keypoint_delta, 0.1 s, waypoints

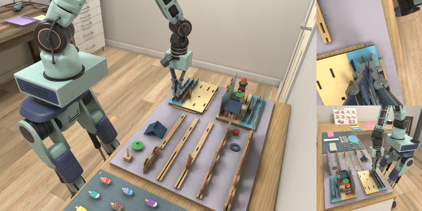R 83 591 889, 1 100 0, -89 1 46, 2. Base. Camera 662, 0 60 80, 100 -1 0

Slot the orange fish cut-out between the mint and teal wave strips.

R501500500507500495489500505 B500501500
